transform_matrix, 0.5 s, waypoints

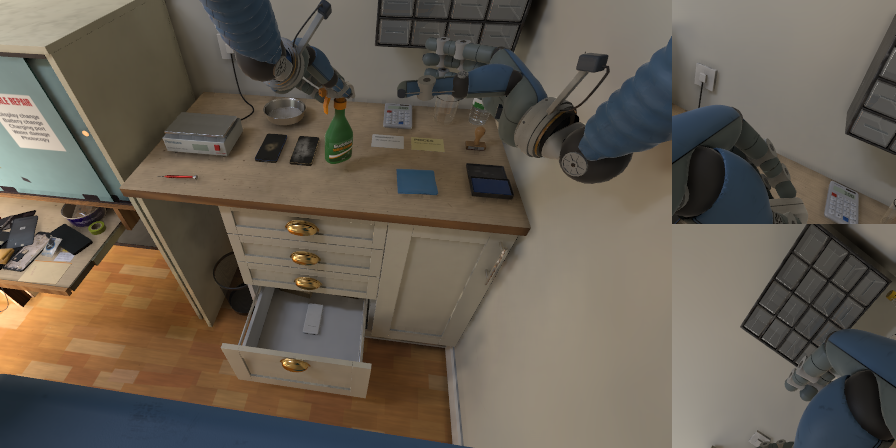R 764 -60 1096, 28 96 -4, 96 -28 1, 154, tips 26 -17 196, 37 167 199, 7 168 200, -22 168 194. L 921 116 974, 43 -60 -67, -82 -58 -1, 18, tips 29 -60 199, 38 -104 198, 7 -103 196, -22 -116 194. Head 8 46. Camera 104 9 1359, 68 10 -72, 14 -99 0
right matrix: -0.002 0.960 0.280 0.764 0.041 -0.280 0.959 -0.060 0.999 0.013 -0.039 1.096; gripper: 0.154; thumb: 0.026 -0.017 0.196; index: 0.037 0.167 0.199; middle: 0.007 0.168 0.200; ring: -0.022 0.168 0.194
left matrix: 0.379 -0.817 0.434 0.921 -0.554 -0.576 -0.600 0.116 0.741 -0.013 -0.672 0.974; gripper: 0.018; thumb: 0.029 -0.060 0.199; index: 0.038 -0.104 0.198; middle: 0.007 -0.103 0.196; ring: -0.022 -0.116 0.194
head: 0.140 0.801

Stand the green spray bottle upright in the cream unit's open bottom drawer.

right matrix: -0.001 0.959 0.282 0.765 0.043 -0.282 0.958 -0.059 0.999 0.013 -0.041 1.095
left matrix: 0.268 -0.916 0.298 0.787 -0.613 -0.400 -0.681 0.178 0.743 0.000 -0.669 0.976; gripper: 0.004; thumb: 0.028 -0.086 0.189; index: 0.038 -0.092 0.194; middle: 0.008 -0.092 0.191
